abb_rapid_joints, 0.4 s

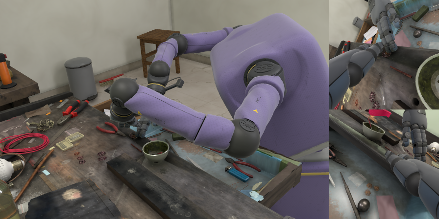R joints 122 -18 -92 68 -94 45 -144, 536 283 -14, -18 22 -96, 53 84 9, 26, tips 52 88 63, 26 130 84, 7 130 84. L joints 104 71 -55 89 106 -89 -59, 613 428 32, 13 16 -98, -26 96 12, 26, tips 51 -88 64, 26 -130 85, 7 -130 85. Torso joints 26. Camera 421 1183 525, 9 -88 -46, -100 -6 -8
T_ROB_R: MoveAbsJ [121.8,-17.8,-91.8,68.0,-94.0,44.7,-143.5], vmax, fine, tool0;
T_ROB_R: g_MoveTo 26.4;
T_ROB_R: Set_thumb [51.5,88.3,62.9];
T_ROB_R: Set_index [26.3,130.3,83.8];
T_ROB_R: Set_middle [7.2,130.3,83.8];
T_ROB_L: MoveAbsJ [103.7,71.2,-54.6,89.3,106.4,-89.4,-58.6], vmax, fine, tool0;
T_ROB_L: g_MoveTo 26.0;
T_ROB_L: Set_thumb [51.3,-88.0,63.8];
T_ROB_L: Set_index [26.3,-129.6,84.5];
T_ROB_L: Set_middle [7.2,-129.6,84.5];
Set_torso [25.7];

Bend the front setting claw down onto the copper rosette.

T_ROB_R: MoveAbsJ [120.8,-19.9,-91.9,63.8,-89.9,49.3,-147.3], vmax, fine, tool0;
T_ROB_R: g_MoveTo 11.4;
T_ROB_R: Set_thumb [51.6,88.4,62.8];
T_ROB_R: Set_index [26.3,129.9,84.0];
T_ROB_R: Set_middle [7.2,104.4,105.8];
T_ROB_L: MoveAbsJ [106.5,61.3,-54.4,76.4,106.8,-99.0,-76.7], vmax, fine, tool0;
T_ROB_L: g_MoveTo 25.7;
T_ROB_L: Set_thumb [51.2,-88.0,62.8];
T_ROB_L: Set_index [26.3,-129.8,84.4];
T_ROB_L: Set_middle [7.2,-129.5,84.7];
Set_torso [24.8];
